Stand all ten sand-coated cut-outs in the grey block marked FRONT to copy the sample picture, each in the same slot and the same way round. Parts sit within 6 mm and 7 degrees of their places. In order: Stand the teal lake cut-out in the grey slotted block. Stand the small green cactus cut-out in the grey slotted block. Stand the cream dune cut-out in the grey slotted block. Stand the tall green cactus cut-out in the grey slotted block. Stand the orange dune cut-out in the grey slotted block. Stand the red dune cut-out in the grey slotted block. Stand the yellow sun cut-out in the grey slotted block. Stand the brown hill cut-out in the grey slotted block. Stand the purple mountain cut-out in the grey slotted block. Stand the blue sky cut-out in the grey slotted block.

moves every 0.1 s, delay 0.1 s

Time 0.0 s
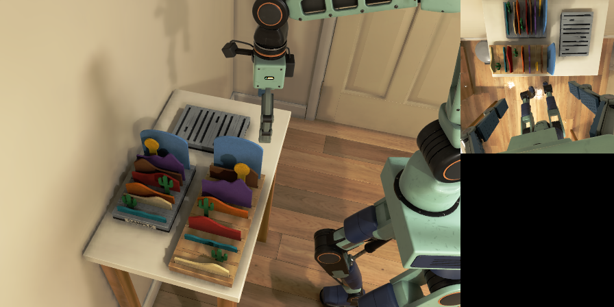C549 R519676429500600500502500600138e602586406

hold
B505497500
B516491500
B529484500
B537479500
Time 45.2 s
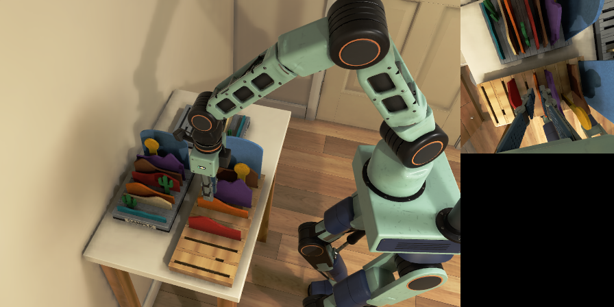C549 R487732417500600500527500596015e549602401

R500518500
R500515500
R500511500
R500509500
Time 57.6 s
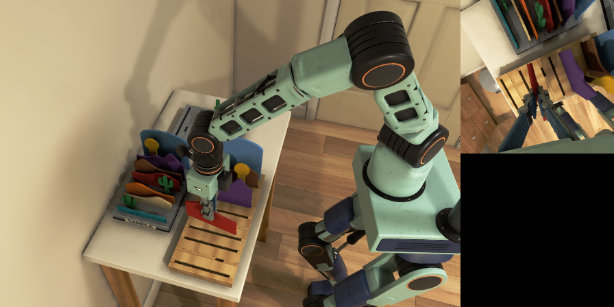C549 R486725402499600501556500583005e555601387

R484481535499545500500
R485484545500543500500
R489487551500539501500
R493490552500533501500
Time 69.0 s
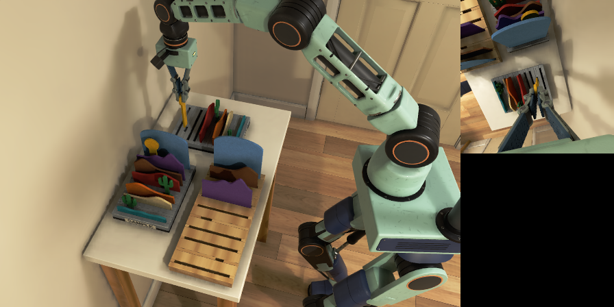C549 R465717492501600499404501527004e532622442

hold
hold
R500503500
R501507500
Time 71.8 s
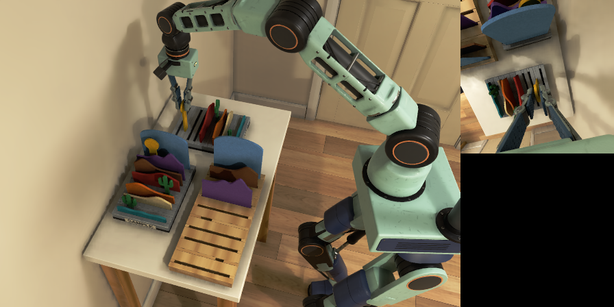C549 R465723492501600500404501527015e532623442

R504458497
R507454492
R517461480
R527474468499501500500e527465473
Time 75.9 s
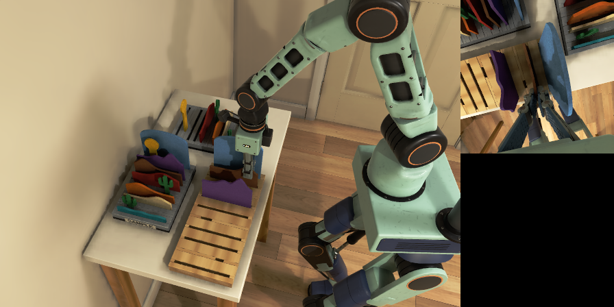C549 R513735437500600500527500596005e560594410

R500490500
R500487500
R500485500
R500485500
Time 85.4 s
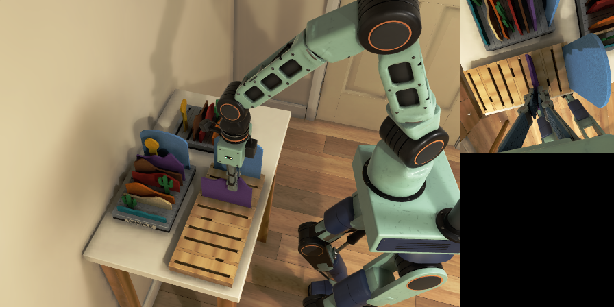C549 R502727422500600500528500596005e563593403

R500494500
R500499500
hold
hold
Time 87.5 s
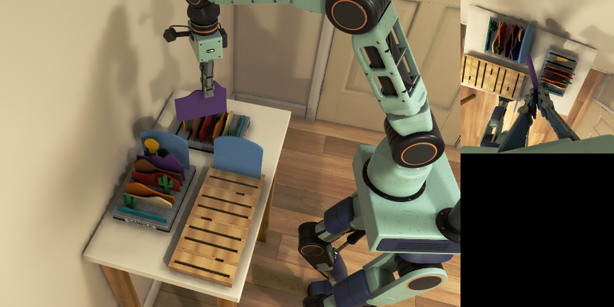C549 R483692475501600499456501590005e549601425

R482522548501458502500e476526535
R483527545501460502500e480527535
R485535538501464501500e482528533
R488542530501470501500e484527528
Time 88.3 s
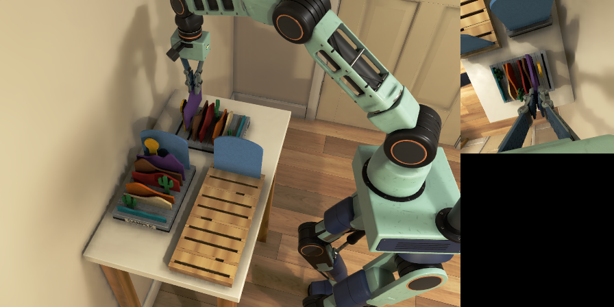C549 R473721503501600499404501526005e534622447

R499513499500500501500
hold
hold
hold
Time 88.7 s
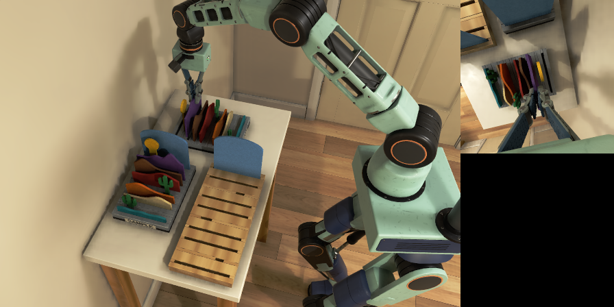C549 R473726502500600499404500526005e534623447

hold
R501501500500500499500
R501503499
R500505499
R500505500
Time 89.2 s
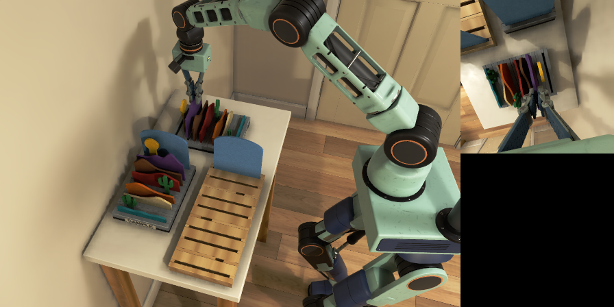C549 R473727502500600499404501526005e533624447

R500505500
R501505500
R500507500
R500508500
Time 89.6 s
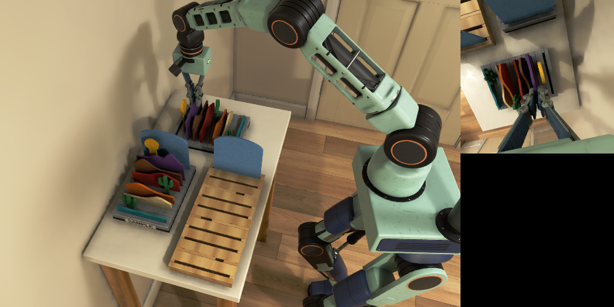C549 R473730502500600499404501526005e533625448

R500508500
R500506500
hold
hold
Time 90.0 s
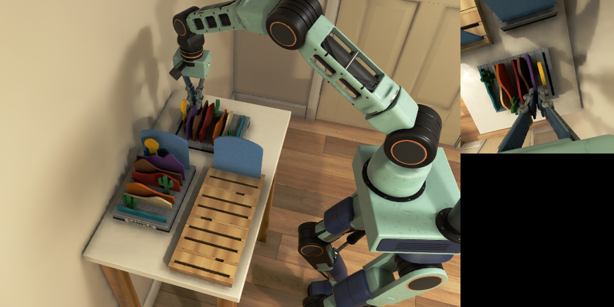C549 R473733502500600499404501526005e532626448

hold
R500500500500500500514
R500500500500500500509
hold
hold
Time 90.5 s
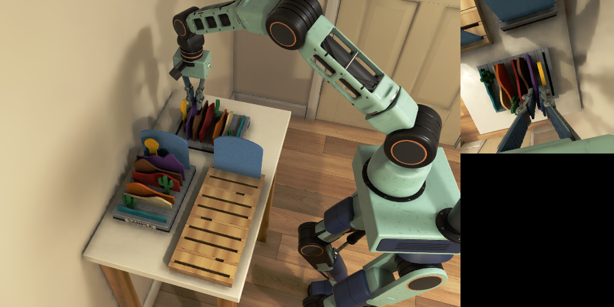C549 R473733502500600499404501526015e532626448

hold
hold
R500487500
R500472500
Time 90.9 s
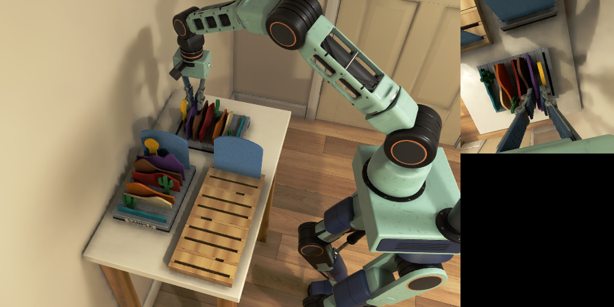C549 R473732502501600499404501526015e533625448

R501459499
R502456497500503499500
R509465486500518499500e509479481
R518479473500535500500e511473470
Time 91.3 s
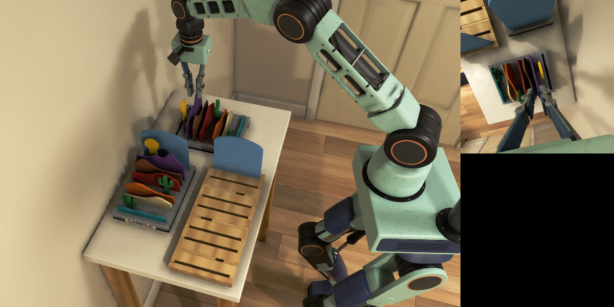C549 R474715501501600500405501531015e537617443

R523489465500542500500e514472466
R525492464500545500500e517474465
R526494463500545500500e518477466
R527495461499545499500e520478467
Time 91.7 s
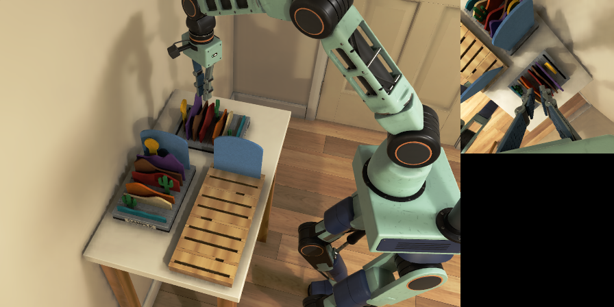C549 R484710486499600500442499581015e545605428

R528495459499543499500e523479468
R528497458499542499500
R529498457500537499500
R528499460500530499500
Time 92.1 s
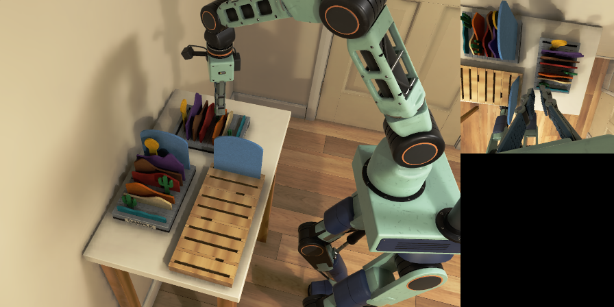C549 R496708469499600500502500600015e557596415

R526501463499520499500
R522503467499511499500
R516504476
R511505484
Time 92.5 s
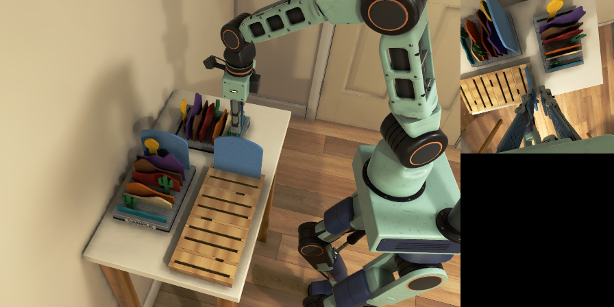C549 R506709453500600501527499596015e568590411

R505504493
R502502497
hold
hold
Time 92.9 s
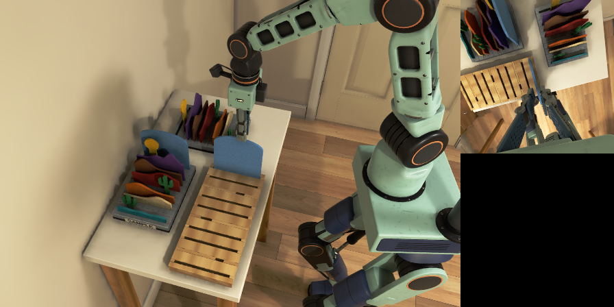C549 R508710450500600501527499596015e570590411

R500508501
R499517500
R498520497
R498518494
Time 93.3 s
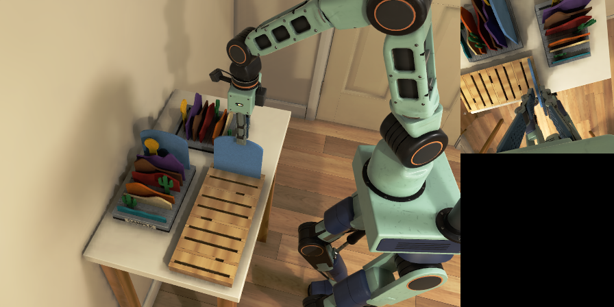C549 R508716450501600500527500596015e565592410

R499514494
R499510495
R499505497
hold
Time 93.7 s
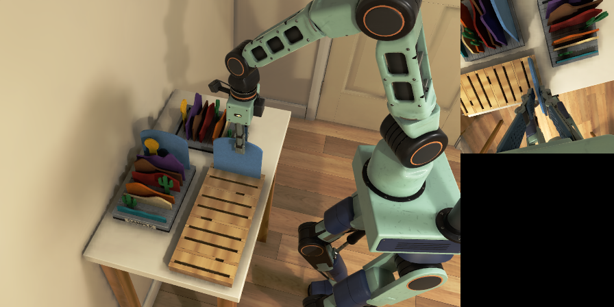C549 R508720448500600500527499596015e563593409

hold
hold
R500500500500500500485
hold
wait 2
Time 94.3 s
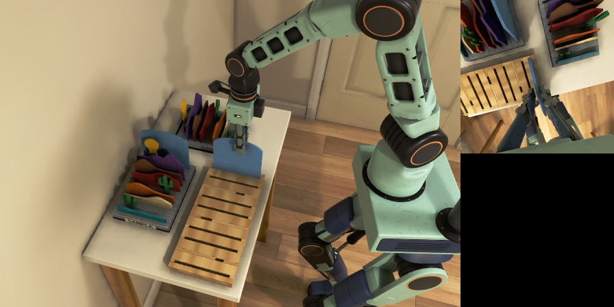C549 R508720448500600500527500596006e563593409

hold
hold
R500498500
R500496500
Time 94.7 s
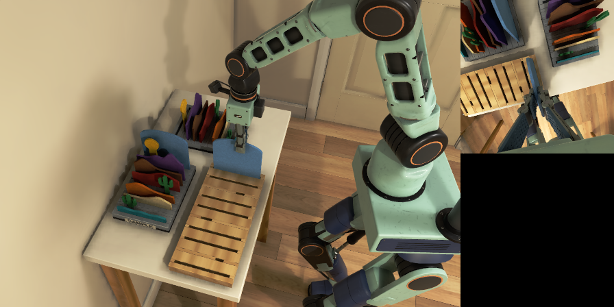C549 R508720448500600500527500596005e563593409

R500492500
R500488500
R500485500
R500484500
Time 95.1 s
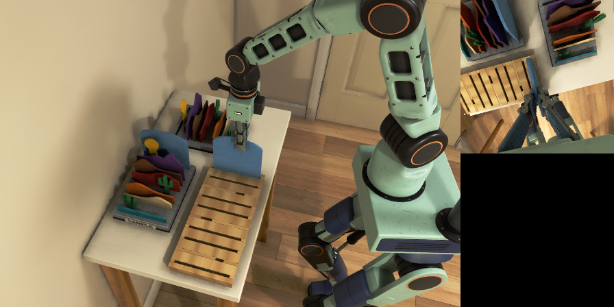C549 R508716448500600500527499596005e566591410

R500487500
R500494500
hold
hold
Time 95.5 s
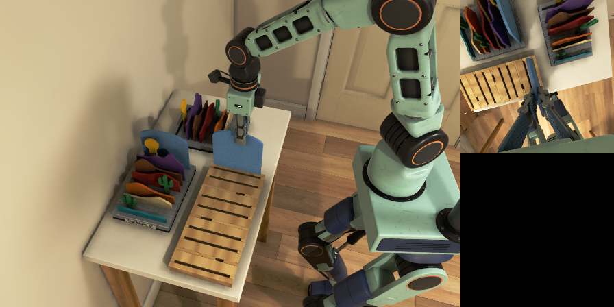C549 R508712448500600500527499596005e568590410

hold
R495487505500497501500e502499499
R488475510500494501500
R479470517500488500500
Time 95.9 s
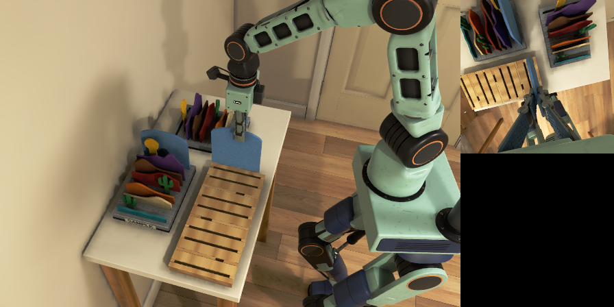C549 R505707450499600500523500597005e569590410

R471471525500483499500
R465474531500479499500
R463476533500476500500
R464479534500475501500
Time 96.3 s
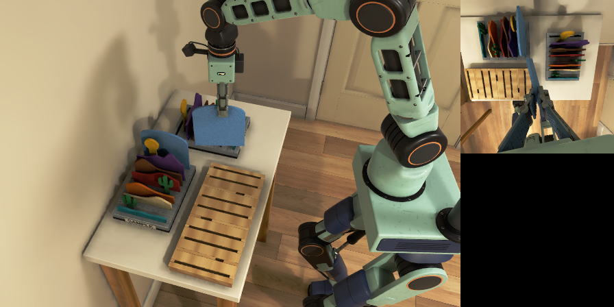C549 R491695462501600499493501600005e558595414

R465479536501474501500
R466481537501472501500
R466482538500470501500
R467483540500468501500
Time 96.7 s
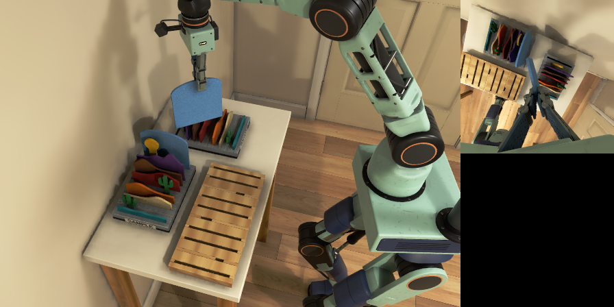C549 R476687478502600499453502588005e544604425

R469484542500466501500
R475487541500465502500
R479490540500464502500
R485502536501467501500
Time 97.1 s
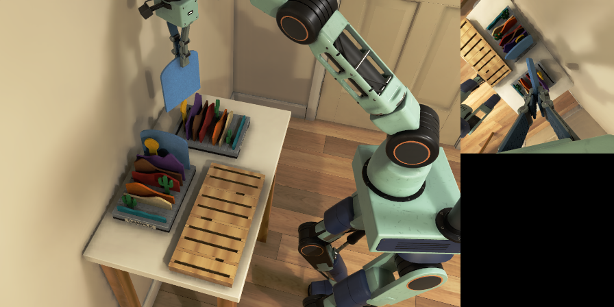C549 R465681495502600498415502552005e534620444

R490521528501474501500
R494536517500482501500
R497546508500491501500
R499550502e495501491
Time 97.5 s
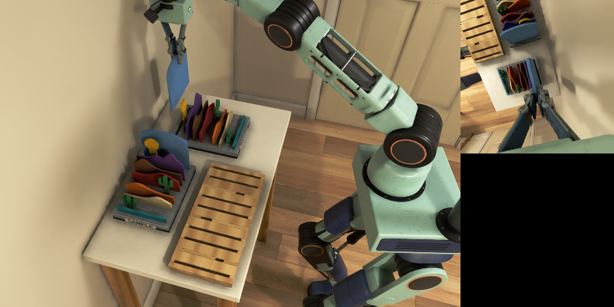C549 R463695504501600498403502526005e531629451

R499544499
R499536498
R500527499
R501519499
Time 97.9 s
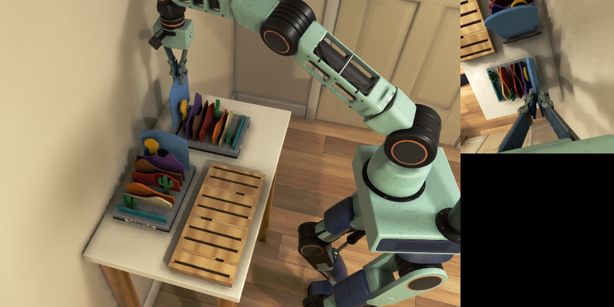C549 R462712503501600499404501526005e529630448

R500507500
hold
R500499500
hold
R500502499
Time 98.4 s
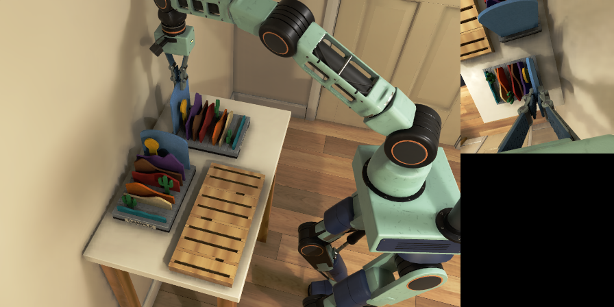C549 R462714503501600499404501526005e529630448

R500506499500500499500
R500508499
R500508500
R500507500
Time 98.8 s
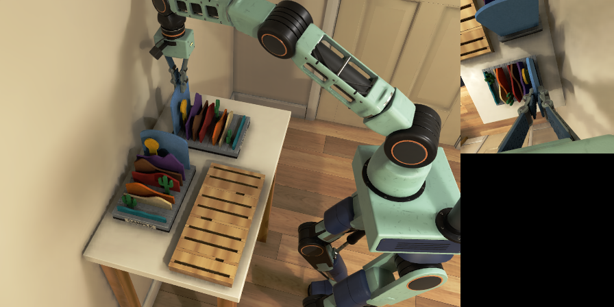C549 R463717503502600499404502526005e528632448

R500508500
R500508500
R500507499
R500505500
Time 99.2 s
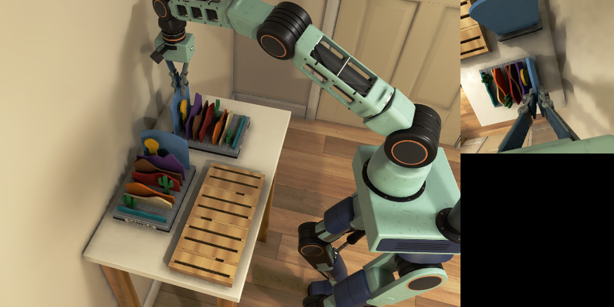C549 R462720503502600499404502526005e528632448

hold
hold
R501500500501500500514
R501500500501500500509
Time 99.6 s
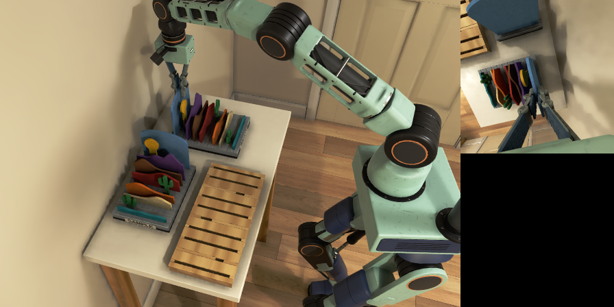C549 R462721503502600500404502526006e528632448

R500500500500500500500
hold
hold
hold
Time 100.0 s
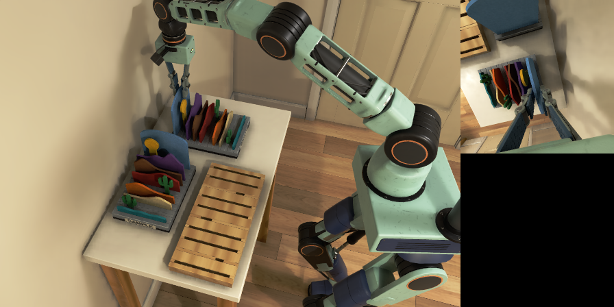C549 R462721503502600500404502526015e528632448

hold
R500486500500500500535
R500471500
R502458499
R506454496
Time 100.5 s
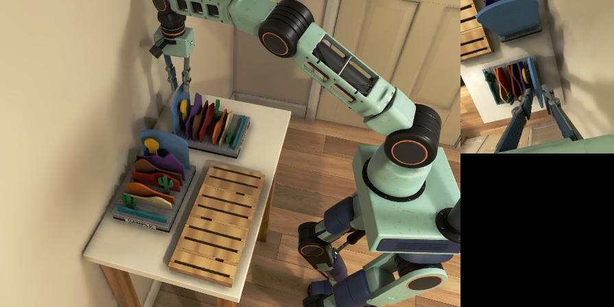C549 R463710503502600500404502526038e530629448

R518457488
R530466480
R538477475e528456470
R541486474
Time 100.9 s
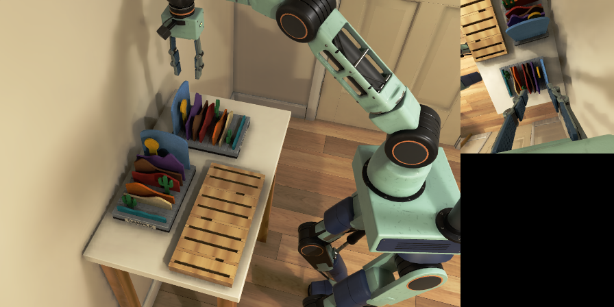C549 R474695496501600500404501526050e540612439

R539492475
R536495478
R529498481
R520500487
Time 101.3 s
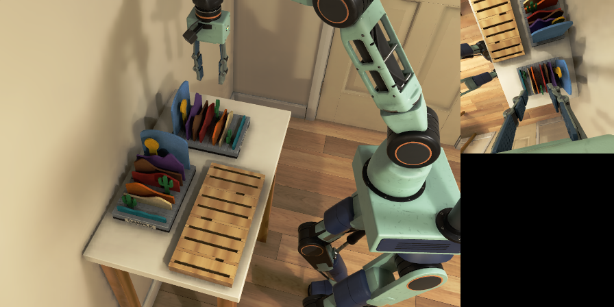C549 R489692486501600500404501526050e553599430

R510501493
hold
R500500500
hold
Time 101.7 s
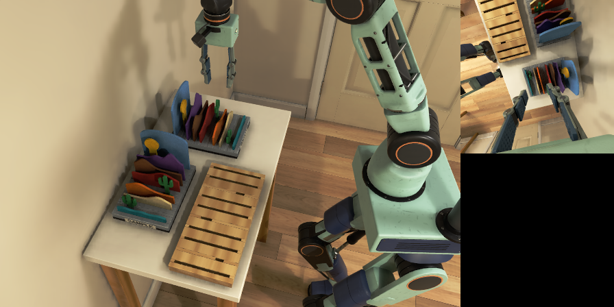C549 R492693484501600500404501526050e555598429

hold
hold
hold
hold
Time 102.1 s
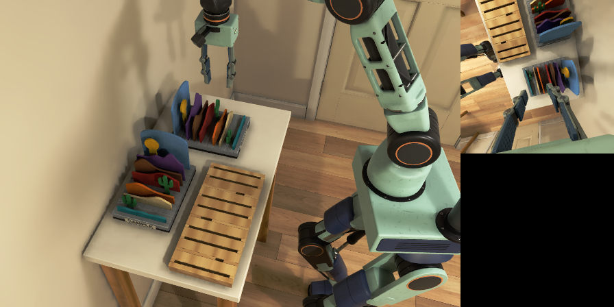C549 R492693484502600500404502526050e555598429

hold
hold
hold
hold
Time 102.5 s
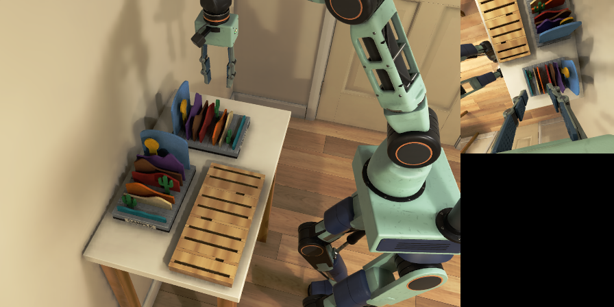C549 R492693484502600500404502526050e555598429

done
